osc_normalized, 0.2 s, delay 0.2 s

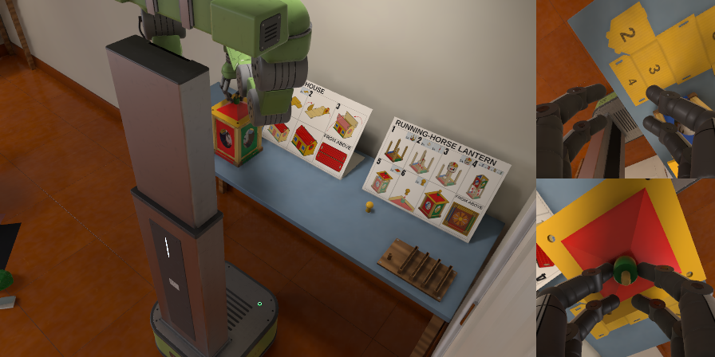R 410 240 257, 1 -1 -100, -87 49 -1, 20, tips 19 -18 147, 18 18 147, -18 14 146, -18 -15 146. L 337 506 281, 0 0 -100, 84 -55 0, 39, tips 18 28 146, 18 -27 147, -18 -27 147, -18 27 147. Base. Camera -667 -730 1160, 59 44 -68, 62 -78 4

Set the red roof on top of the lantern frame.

[0.002, -0.006, -0.010, 0.000, 0.000, 0.000, 0.92, 0.000, 0.010, 0.000, 0.000, 0.000, 0.000, 0.000, 0.000, 0.000, 0.000, 0.000, 0.000, 0.000, 0.000, 0.000, 0.000, 0.000, 0.000, 0.38, 0.000, 0.000, 0.000, 0.000, 0.000, 0.000, 0.000, 0.000, 0.000, 0.000, 0.000, 0.000, 0.000, 0.000, 0.000]
